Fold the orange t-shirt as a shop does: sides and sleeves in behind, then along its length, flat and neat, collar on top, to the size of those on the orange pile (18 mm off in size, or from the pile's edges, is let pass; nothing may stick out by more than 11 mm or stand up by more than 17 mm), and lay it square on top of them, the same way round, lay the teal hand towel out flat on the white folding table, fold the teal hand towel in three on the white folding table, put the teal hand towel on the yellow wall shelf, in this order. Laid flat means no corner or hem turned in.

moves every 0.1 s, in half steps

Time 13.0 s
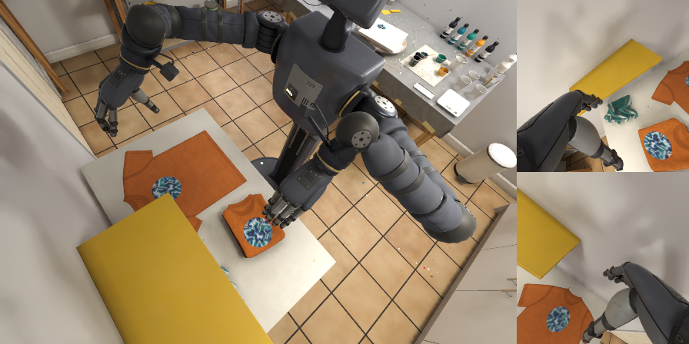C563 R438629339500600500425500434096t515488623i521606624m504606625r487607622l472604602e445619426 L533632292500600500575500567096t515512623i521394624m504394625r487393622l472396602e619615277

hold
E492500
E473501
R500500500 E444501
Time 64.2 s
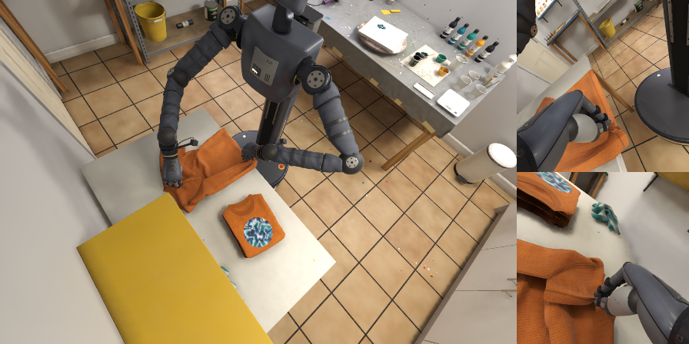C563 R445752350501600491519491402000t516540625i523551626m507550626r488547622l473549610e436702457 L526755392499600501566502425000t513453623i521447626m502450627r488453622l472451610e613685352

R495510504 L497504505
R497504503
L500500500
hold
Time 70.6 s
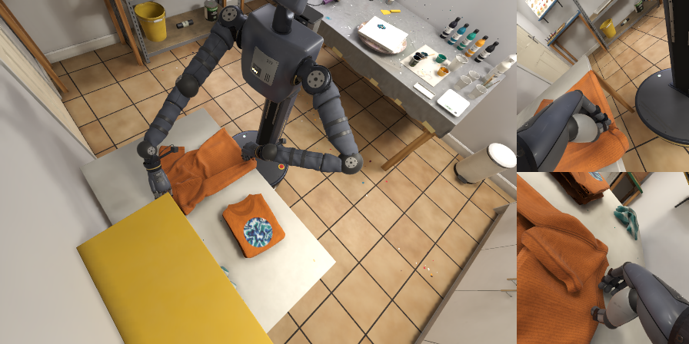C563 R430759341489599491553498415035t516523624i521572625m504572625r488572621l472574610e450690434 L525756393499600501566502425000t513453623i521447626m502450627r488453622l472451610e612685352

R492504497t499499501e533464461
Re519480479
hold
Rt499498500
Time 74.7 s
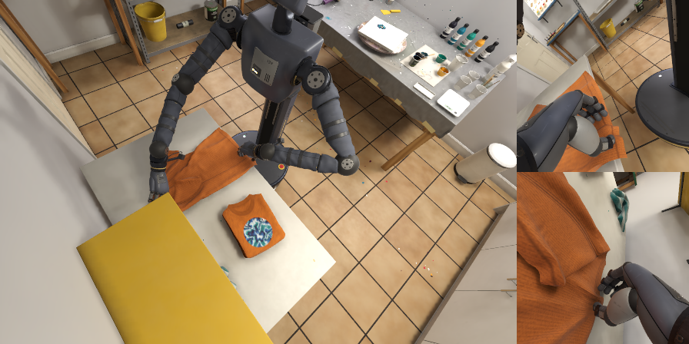C563 R422759336458586473547495412023t515530623i520567625m504569625r488565621l472567610e443698444 L523758395499600501566502425036t515478624i521427626m504428626r487427622l472426609e610688352

Rm500498500 L494500505
Rt500499501
Rt500498500 L498500501
Rl500499500
Rt500499500r500499500
hold
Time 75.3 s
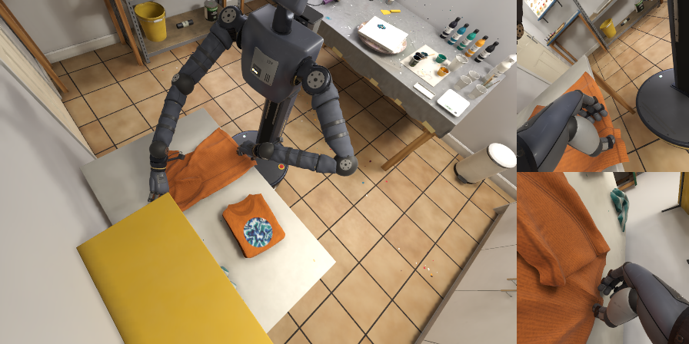C563 R422759336458586473547495412024t515528624i520567625m504567625r488562621l472564610e443698444 L522758396499600501566502425036t515478624i521427626m504428626r487427622l472426609e609689352

hold
R498494501 L500490500
R498482501 L500478500500498500500
R498464501 L497460500500494500500
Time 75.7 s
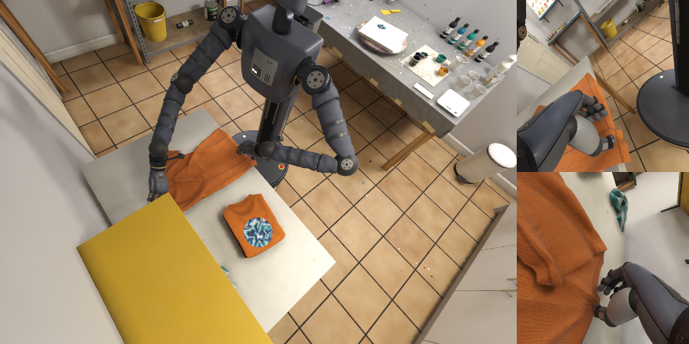C563 R422757336458586473547495412024t515528624i520566625m504567625r488561621l472564610e442697445 L522755396499600501567502425036t515478624i521427626m504428626r487427622l472426609e609688351

R500450503500502500500t500495501i501505501m500504500r500510500l501509500e472480514 L497448500500492500500
R500448506502504496500t500494501i501506501m500505500r500511500 L496448495500486500500
R496456511505506490500l500509499 L494454487500478500500
R491462521506508489500 L489458478499472498500
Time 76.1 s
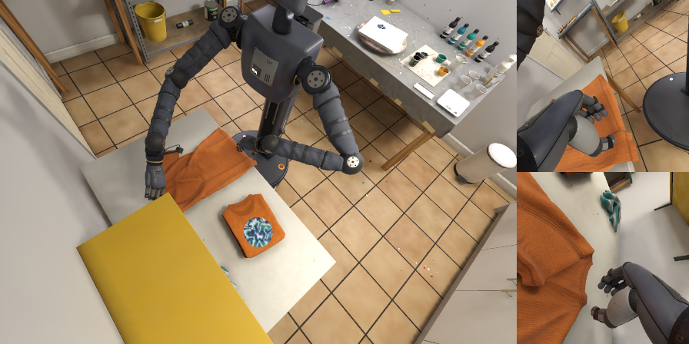C563 R421747338460589476544495410035t515522625i521572626m504572625r488572621l472573609e437693447 L521744394498600501576502435036t515478624i521427626m504428626r487427622l472426609e612684351

R486466530506510489500l500502500 L485460471499470498500
R480470541508510488500 L483464462500470500500
R477472549508510488500 L479468455500472500500
R478476554508508488500 L477474449499472498500
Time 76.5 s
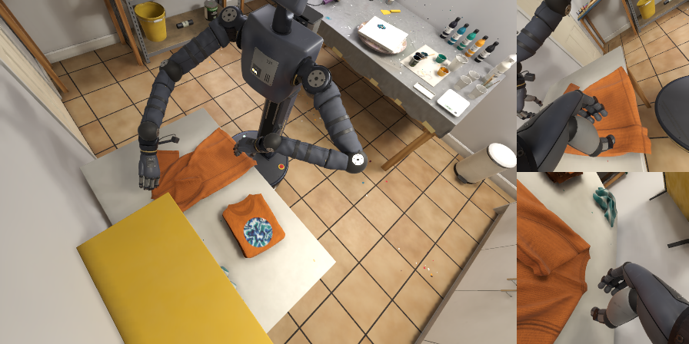C563 R417741348467593484536497407035t515522625i521572626m504572625r488572621l473575609e431691454 L517736385499600500588501453036t515478624i521427626m504428626r487427622l472426609e614680350

R477482556508508488500 L474478446499470498500e493486492
R477486556509510489500 L473484444500470500500
R479490555509510489500 L474490446500470500500
R482494553507510486500 L474494448500470500500
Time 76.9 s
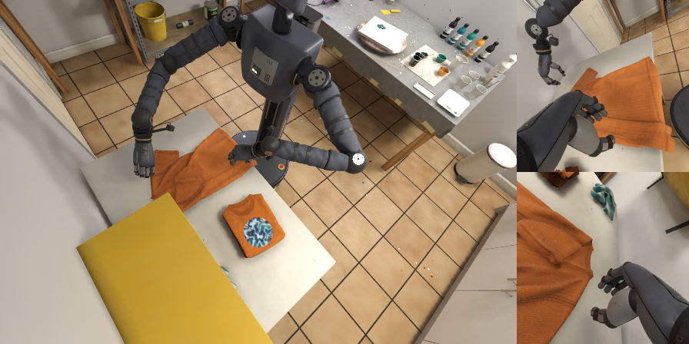C563 R414738359473596491531500405035t515522625i521572626m504572625r488572621l473575609e425690464 L512733374499600500596501472036t515478624i521427626m504428626r487427622l472426609e612678349

R486498551504508486500 L474496448498472501500
R490500553504508486500 L470498447498472504500
R493500553504508486500e481494545 L467500447500470506500
R495500555505508485500 L467502444500470506500
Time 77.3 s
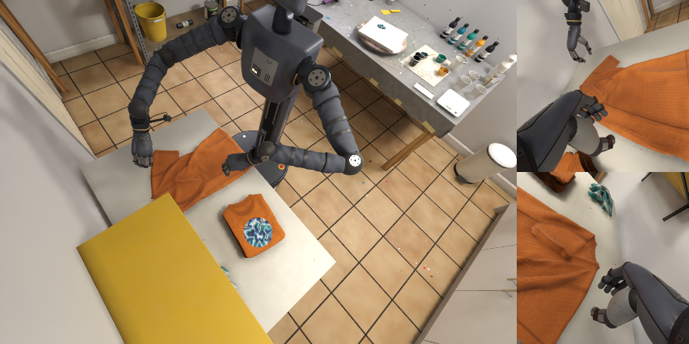C563 R412738372484599495524499403035t515522625i521572626m504572625r488572621l473575609e421690474 L504733361497600500600503497036t515478624i521427626m504428626r487427622l472426609e609680348

R496500556505510485500 L465500441500472506500
R498500559504510486500 L463500439498472504500
R500498558504508486500 L462500440498472504500
R502500554504506486500 L463500445498474504500
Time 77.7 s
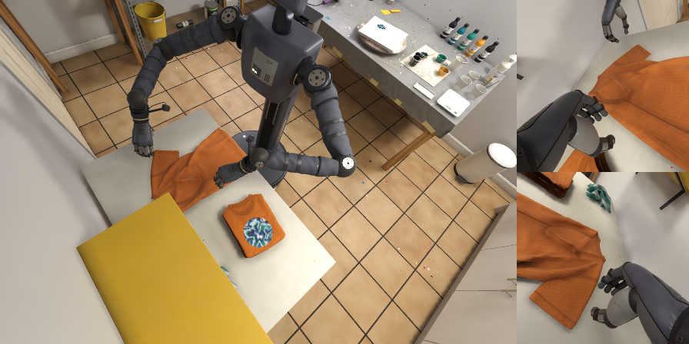C563 R412738385494600499517500401035t515522625i521572626m504572625r488572621l473575609e418690486 L496733348494600499598506518036t515478624i521427626m504428626r487427622l472426609e604683347

R502500548502506487500 L468500451498478504500
R503500534501506492500 L477498464498484504500
R501500520 L486498478500490503500
R501500510502500499500 L494500490
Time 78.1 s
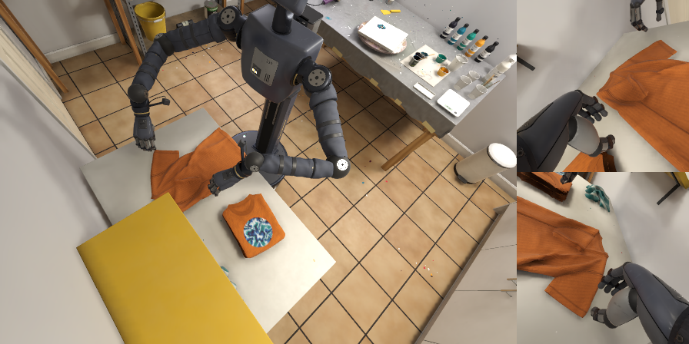C563 R412738391499600500514500401035t515522625i521572626m504572625r488572621l473575609e418690494 L491733341492600498596509528036t515478624i521427626m504428626r487427622l472426609e599686347

R500500503502500499500 L499502496500498500500
hold
hold
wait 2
Rt500503500i500498500r500496500l500495500 L494500500500498500500t500508500i500493500m500492500r500492500l500492500
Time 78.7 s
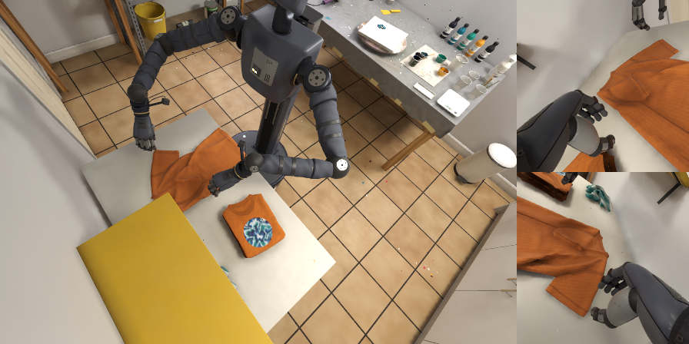C563 R412738392500600500514500401035t515522625i521572626m504572625r488572621l473575609e418690494 L491733341492600498595509529036t515478624i521427626m504428626r487427622l472426609e599686347

Rt501513497i499494498m500497499 L486500496t500517500i500484500m500484500r500486500l500484500
R501502502500502500500t500504500i500496500m500497500r500498500l500498500 L472500492500494500500i500485500m500485500r500485500l500485499e471500494
Rt501508498i500496499r500499500l500499500 L461500489500492500500
R500504503497502500500t501517495i500491498m500495499 L453502485500490497500
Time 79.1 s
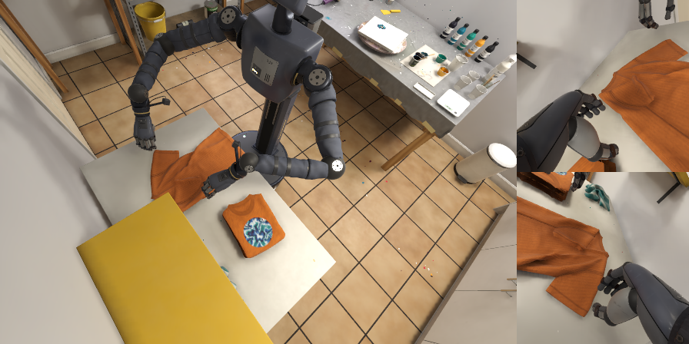C563 R413738392500600500513500401024t515530624i521567625m504569625r488569621l473571609e418689494 L485733339492600497594508532068t515494624i521412626m504412626r487411622l472410609e593686346

R500506503t500497500i500500501m500498500 L450506485500488497500
R501508502500502500500t499491502i500503501 L450506485500486500500
R501508502500504500500 L453506485500486500500
R503510500 L453508485500488497500
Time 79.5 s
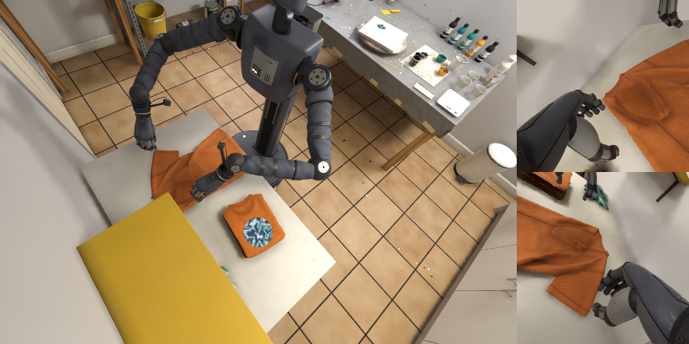C563 R413740392500600499511499401024t515528624i521567625m504567625r488568621l472570609e418690495 L475734336494600498591507542069t515495624i521411626m504411626r487410622l473411609e581689346

R501510502497502500500 L456510485500488497500
R500514500497502500500 L457512487500486500500
R500514503 L461514489500486500500
R501514502500502500500 L464514489500488497500
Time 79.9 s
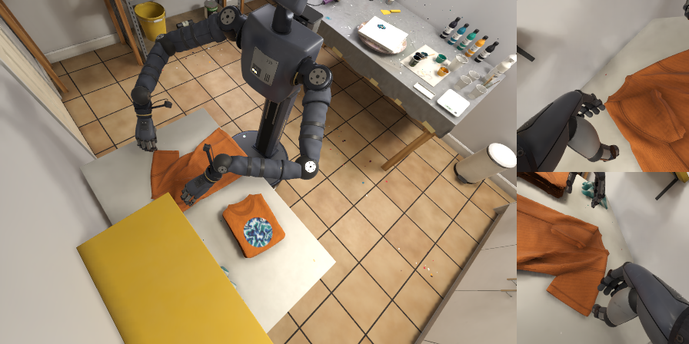C563 R413742392500600498509498400025t515527624i521567625m504567625r488568621l472570609e419692496 L465737333495600498586505550069t515495624i521411626m504411626r487410622l473411609e570692347

R500514500500504500500 L464516489500488497500
R500516500 L465516490500488500500
R501518502497502500500 L468518491500488500500
R501520502497504500500 L471522491502488499500
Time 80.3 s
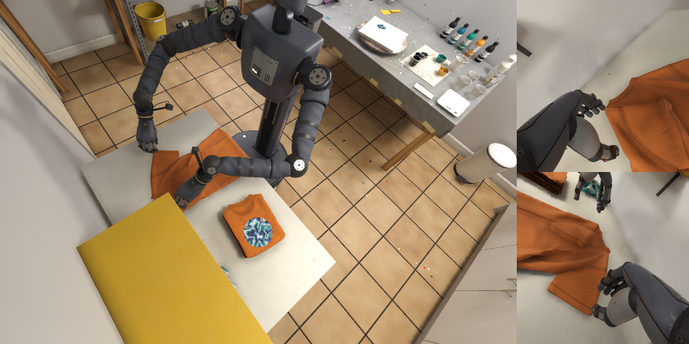C563 R413746392500600497507497400025t515527624i521567625m504567625r488568621l472570609e419693496 L458741331497600498581504558069t515495624i521411626m504411626r487410622l473411609e560693350

R498522501 L471528491500490497500
R500526500497502500500 L474536491499494498500
R500532500497502500500 L477542491500496500500
R500532500498502501500 L486544493500496500500
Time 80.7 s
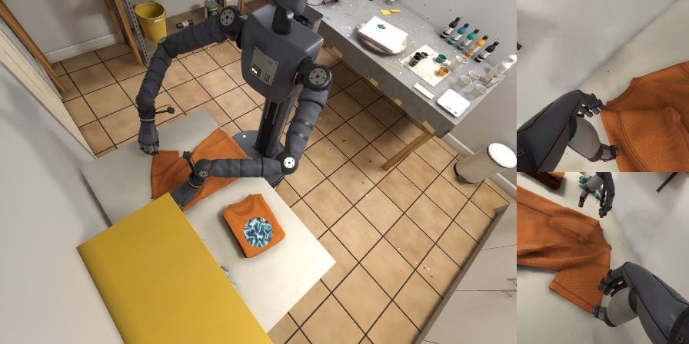C563 R413752392500600495505495400025t515527624i521567625m504567625r488568621l472570609e421696497 L452749329499600499578502562069t515495624i521411626m504411626r487410622l473411609e552696353

R501532502500502500500 L496542495500496500500e487508509
R503532500 L505538493
R502526499 L508530491
R500520500 L508524491
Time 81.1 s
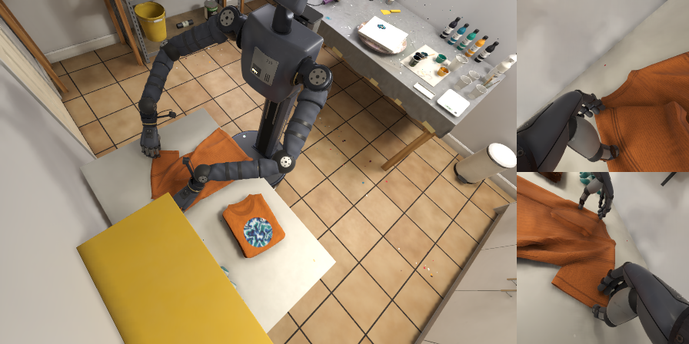C563 R413759392500600495504495400025t515527624i521567625m504567625r488568621l472570609e422698496 L452757328499600499577502564069t515495624i521411626m504411626r487410622l473411609e551698355

R500512500 L506514492
L503506497
hold
hold
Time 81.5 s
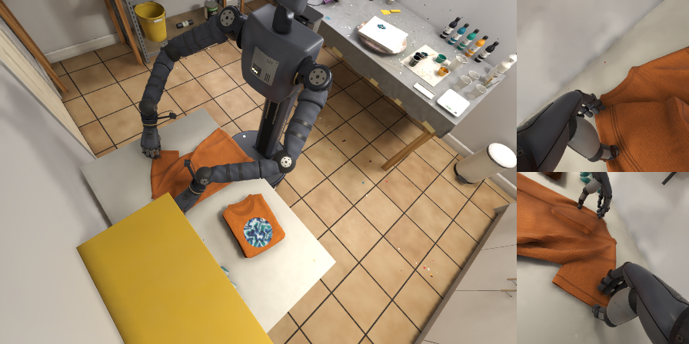C563 R413760392500600495504495400025t515527624i521567625m504567625r488568621l472570609e422699496 L453759327498600499577502564069t515495624i521411626m504411626r487410622l473411609e551698355

Lm500499499
Rt500503500i500497500m500496500r500497500l500496500
Rt500504500i500496500r500496500l500495500 Lt499501500
R500504500i500496500m500495500r500496500l500495500
Rt500504500i500496500m500495500r500496500l500494500
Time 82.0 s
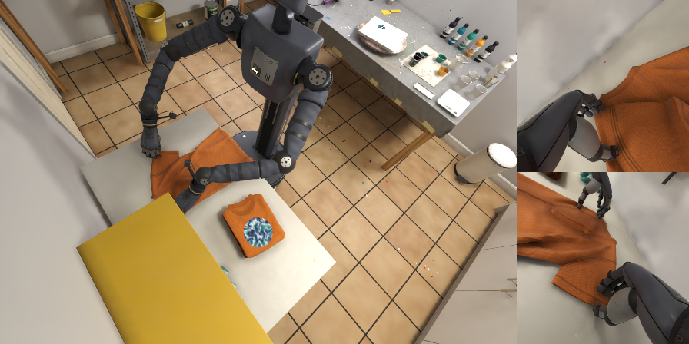C563 R413760392500600495504495400020t515529624i521564625m504564625r488565621l472566609e422699496 L453759327499600499577502564070t515496624i521411626m504411625r487410622l473411609e551698355

Ri500496500m500495500r500496500l500494500
Rt500503500i500496500m500495500r500496500l500494500
Rt500504500i500496500m500495500r500496500l500494500 Lm500500501
Ri500495500m500495500r500496500l500494500
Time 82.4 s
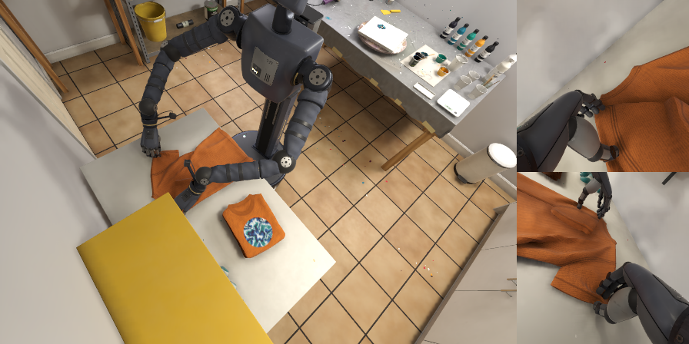C563 R413760392500600495504495400011t515532624i521559625m504558625r488560621l472558610e422699495 L453759327499600499577502564070t515496624i521411626m504411625r487410622l473411609e551698355

Rt500504500i500495500m500495500r500496500l500494500
Rt500504500i500495500m500495500r500496500l501494500 Lt499500500
Rt500504500i500495500m500495500r500496500
R500506503t500505500i500495500m500494500r500496500
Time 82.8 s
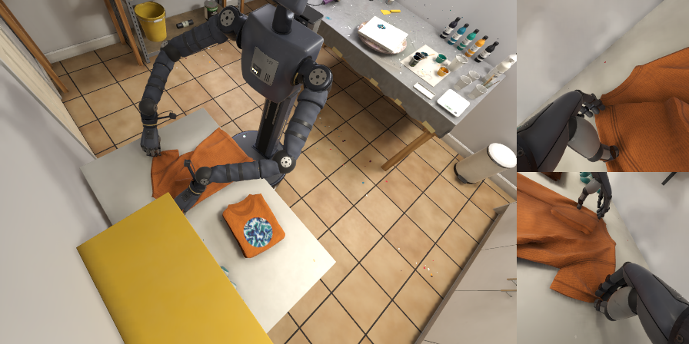C563 R413760392500600495504495400001t515537625i521553626m504552626r488555621l473550610e422699495 L453759327498600499577502564070t515496624i521411626m504411626r487410622l473411609e551698355

Rt500505500i500494499m500495500r500496500
Rt500507499i500494498r500496500
Rt501511497i499493498m500496498r500495500 Lt500499500
R500508503t502526489i498486494m501492495
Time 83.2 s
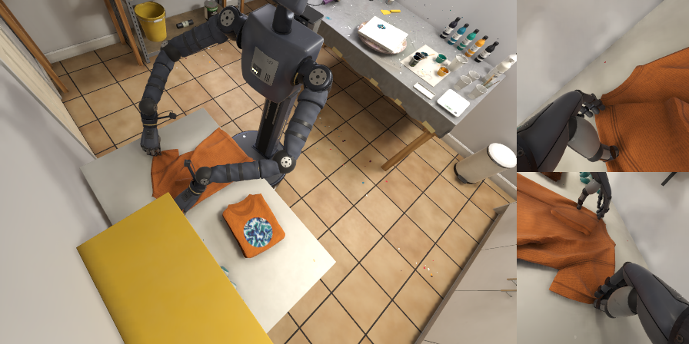C563 R413759392500600495504495400000t515537626i522551626m504549626r488549622l473550610e422699496 L453759327498600499577502564070t515496624i521411626m504411626r487410622l473411609e552698355

Rt505538480i497478490m501488493
Rt505541477i497476488m501487493
hold
Rt505541477 Lt501500500
Lm500500499
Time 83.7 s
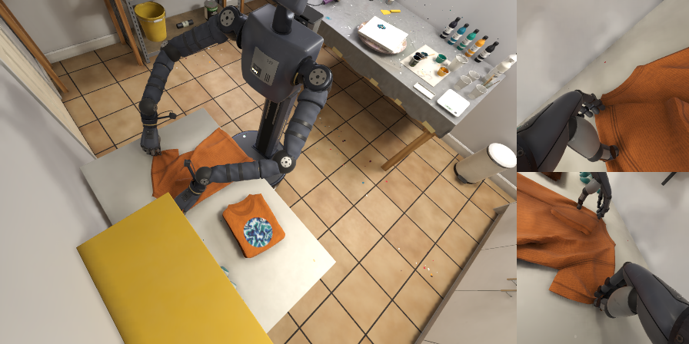C563 R413759392500600495504495400000t516539625i522551626m504548626r488547621l473550610e422699496 L453759327499600499577502564070t515495624i521411626m504411625r487410622l473411609e551698355

Ri496476488
hold
hold
Lm500500501
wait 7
R498506501
R497506503 Lt500501500
R493504504500498500500
R489502502500496500500
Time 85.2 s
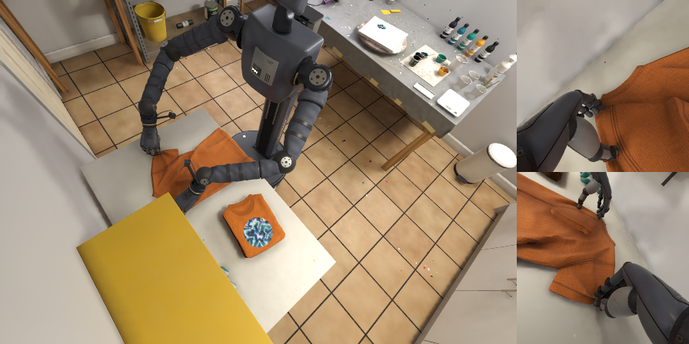C563 R412759392500600495505495400000t516538625i522551626m504548626r488547621l473550610e422699496 L453759327498600499577502564070t515496624i521411626m504411626r487410622l473410609e552698355

R486500502500494500500 Lm500499500
R486498502500494500500 Lt499500500m500499499
R483498502500494500500
R484496500500492500500
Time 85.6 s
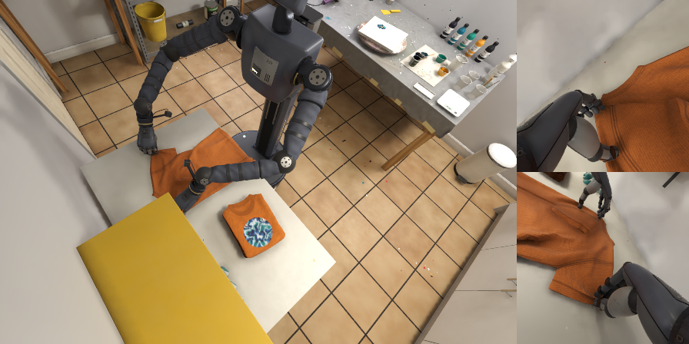C563 R409759392501600495510495401000t516539625i522551626m504548626r488547621l473550610e422698495 L453759327499600499577502564070t515496624i521411626m504410625r487410622l472410609e551698355

R487494500
R487496500500496500500
R490496501500496500500 Lm500500501
hold
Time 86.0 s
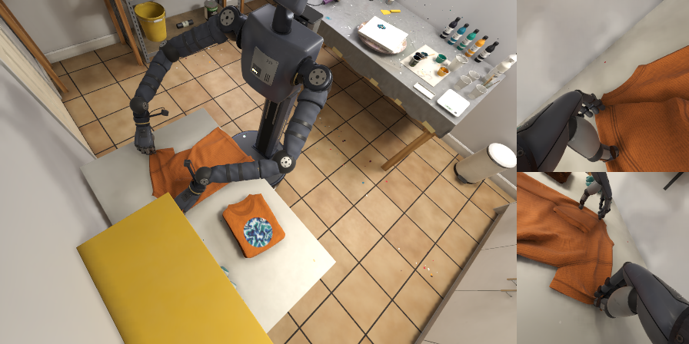C563 R407758393501600495513495401000t516539625i522551626m504548626r488547621l473550610e422698494 L453759327499600499577502564070t515496624i521411626m504410625r487410622l472410609e551698355

Lt500499500
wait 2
L500494500t501500500
L500486500m500501500
L500472503
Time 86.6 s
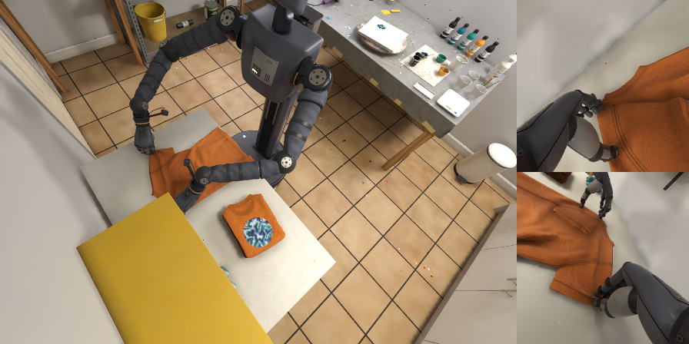C563 R407758393501600495513495401000t516539625i522551626m504548626r488547621l473550610e422698494 L453757327499600499577502564070t515495624i521411626m504411625r487410622l472410609e552698355

L500462506
L499466508500506500500
L497478515500512500500
L495488528500518500500m500499500
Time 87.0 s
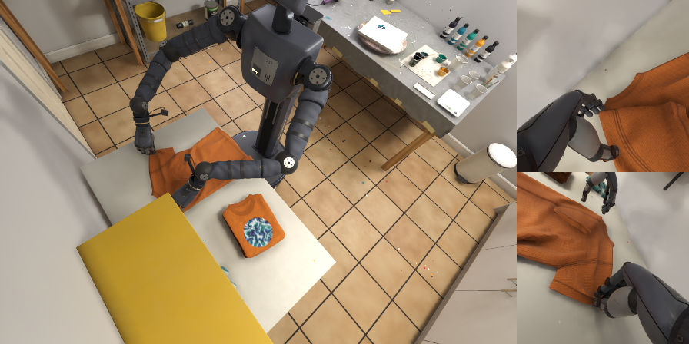C563 R407758393501600495513495401000t516539625i522551626m504548626r488547621l473550610e422698494 L452750329498600499581502559069t515495624i521411626m504411625r487410622l472410609e553696353

L496492541500524500500
L495494552502526499500
L494496558502526499500
L493498562500526500500
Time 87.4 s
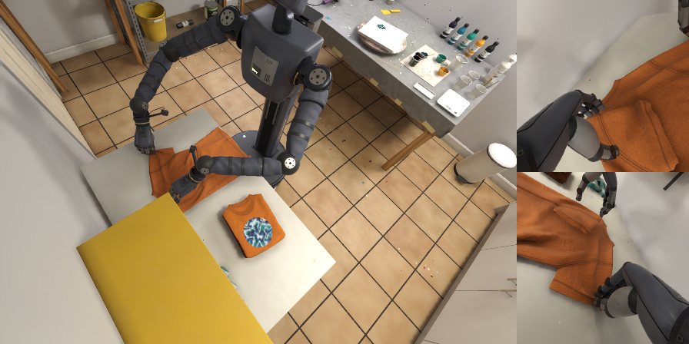C563 R407758393501600495513495401000t516539625i522551626m504548626r488547621l473550610e422698494 L451749341499600499591502542070t515495624i521411626m504411625r487410622l472410609e554696353

L494498561500526500500
L493498553500526500500
R500500500 L494504545500522500500e496496498
L493522535500512500500
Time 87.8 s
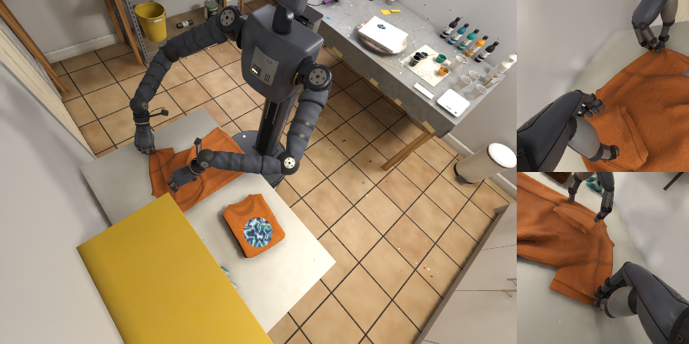C563 R407758393501600495513495401000t516539625i522551626m504548626r488547621l473550610e422698494 L450750352498600499597502526070t515495624i521411626m504410625r487410622l472410609e554696353

L494536526
L496540522
L496534520
L496524514
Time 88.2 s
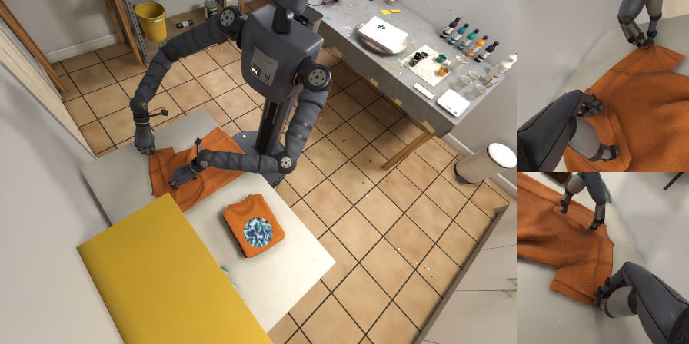C563 R407758393501600495513495401000t516539625i522551626m504548626r488547621l473550610e422698494 L449758357499600499597502526070t515495624i521411626m504410625r487410622l472410609e553700356

L498514510
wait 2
Lt499500500
Lt499500500
L500500500t500496500i500503500m500504500r500504500l500503500
L500492500t501488500i500511500m500512500r500512500l500511500
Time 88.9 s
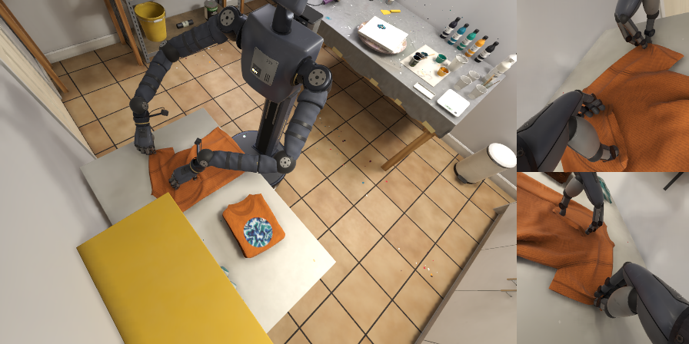C563 R407758393501600495513495401000t516539625i522551626m504548626r488547621l473550610e422698494 L449759358499600499597502526069t514495624i521412626m504411625r487411622l473412609e552701356

L500478500t501488500i500511500m500512500r500512500
L501460502t500489500i500511500m500512500r500512500l500506499
L502446506500502500500t500490500i500512500m500512500r500512500l500509499
L503450516501512502500t500491500i500506500m500505500r500505500l500504500
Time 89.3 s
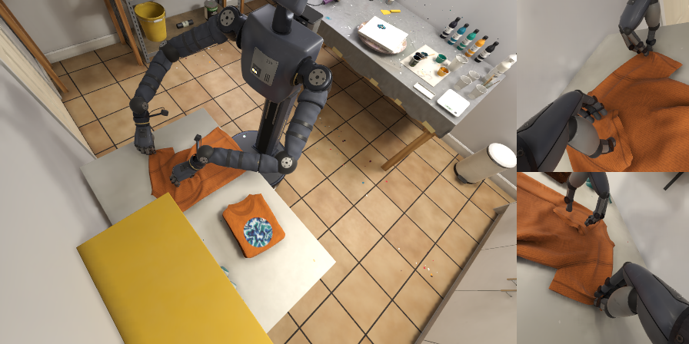C563 R407758393501600495513495401000t516539625i522551626m504548626r488547621l473550610e422698494 L449753358498600499597502526042t515482624i521425626m504425626r487425622l473422609e553699355

L505464524500522500500t500497500i500506500m500505500r500505500l500504500
L510474542502528499500t500497500r500502500l500503500
L514476556502528499500t500494499i500505499m500503499
L518480569500528500500t502479494i499512497m500506498e508488491
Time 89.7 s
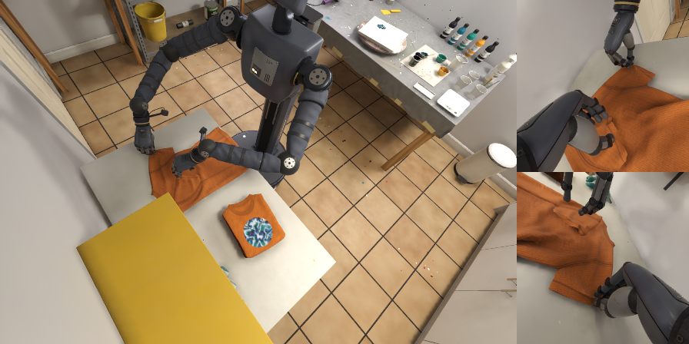C563 R407758393501600495513495401000t516539625i522551626m504548626r488547621l473550610e422698494 L450745365498600500600502509029t515476624i521432626m504432626r487432622l473429609e555696352

L521482580500530500500t500499500i500499500m500501500e505492493
L524486585500530500500i500496501m500499501e503498497
L525490587500530500500
L526492586502530499500
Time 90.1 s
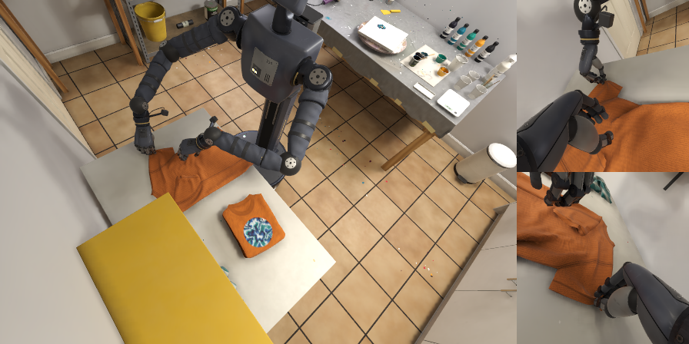C563 R407758393501600495513495401000t516539625i522551626m504548626r488547621l473550610e422698494 L456741385498600499599502484024t515472624i521433625m504433625r487432622l473430609e555695352

L529494583502530499500
L530498577500528500500
L532502573502528499500
L535504571502528499500
